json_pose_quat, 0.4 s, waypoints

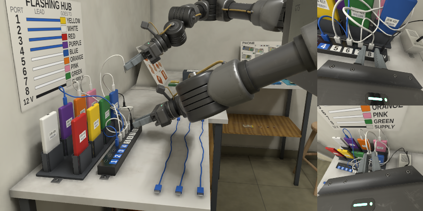R 640 -208 253, 79 29 -54, 34 -94 0, 11. L 598 -153 59, 90 -5 -42, -6 -100 0, 25. Base. Camera 416 777 394, 11 -95 -28, -99 -11 0
{"right": {"position": [0.640, -0.208, 0.253], "rotation": [0.083, -0.864, -0.151, -0.473], "gripper": 0.011}, "left": {"position": [0.598, -0.153, 0.059], "rotation": [0.015, 0.844, -0.027, 0.536], "gripper": 0.025}, "base": [0.000, 0.000, 0.000]}

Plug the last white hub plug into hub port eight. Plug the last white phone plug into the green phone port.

{"right": {"position": [0.669, -0.133, 0.222], "rotation": [0.026, -0.847, -0.045, -0.529], "gripper": 0.000}, "left": {"position": [0.563, -0.064, 0.078], "rotation": [0.119, 0.833, -0.203, 0.502]}}
